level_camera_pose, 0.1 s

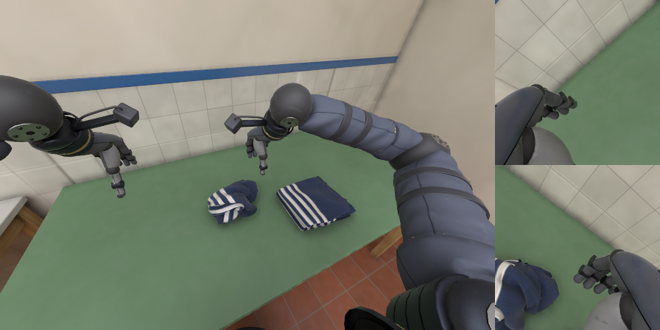R 27 295 386, 0 100 0, -33 0 94, 70, tips 15 5 124, 21 89 126, 4 90 125, -12 90 122, -28 92 108. L -291 265 294, 0 100 0, 33 0 -94, 96, tips 15 12 123, 21 -106 124, 4 -106 125, -13 -107 122, -28 -104 102. Head -19 39. Camera 531, 0 62 78, 100 0 0
R507574346500600500467500594070t500500500i500500500m500500500r500500500l500500500 L427566324500600500533500406096t500500500i500500500m500500500r500500500l500500500 E500500

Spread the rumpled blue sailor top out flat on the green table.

R499579343500600500467500594070l500499501
